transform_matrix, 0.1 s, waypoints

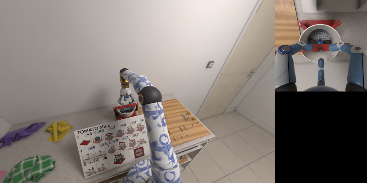R 591 50 1111, -11 6 -99, 52 85 0, 46, tips 0 -31 133, 27 15 132, -27 16 133. Base. Camera 24 125 1621, 78 -24 -57, -30 -96 0
matrix: -0.845 0.524 -0.109 0.591 0.520 0.852 0.065 0.050 0.127 -0.002 -0.992 1.111; gripper: 0.046; thumb: 0.000 -0.031 0.133; index: 0.027 0.015 0.132; middle: -0.027 0.016 0.133
base: 0.000 0.000 0.000

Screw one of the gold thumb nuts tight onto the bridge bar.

matrix: -0.851 0.516 -0.099 0.591 0.512 0.856 0.069 0.050 0.121 0.008 -0.993 1.110; gripper: 0.109; thumb: 0.000 -0.070 0.148; index: 0.058 0.033 0.148; middle: -0.057 0.034 0.148
